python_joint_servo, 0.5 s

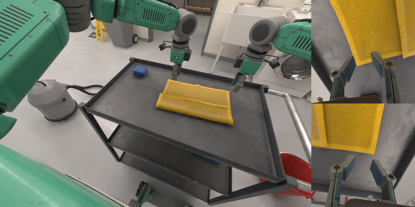R joints 97 13 80 61 -80 -86 -44, 638 -121 889, -1 0 -100, 100 0 -1, 32. L joints 109 15 59 71 -63 -73 -43, 613 137 891, 0 0 -100, -100 0 0, 33. Torso joints 239. Base. Head 23 47. Camera 118 31 1241, 62 26 -74, 39 -92 0
right.servo_j([1.692, 0.232, 1.393, 1.057, -1.393, -1.501, -0.765])
right.gripper.move(0.032)
left.servo_j([1.911, 0.261, 1.025, 1.242, -1.098, -1.269, -0.755])
left.gripper.move(0.033)
torso.move(0.239)
base.move(0.000, 0.000, 0.000)
head.move(0.401, 0.829)

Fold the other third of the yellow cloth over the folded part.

right.servo_j([1.651, 0.157, 1.368, 0.978, -1.396, -1.461, -0.770])
left.servo_j([1.871, 0.282, 0.993, 1.231, -1.115, -1.225, -0.789])
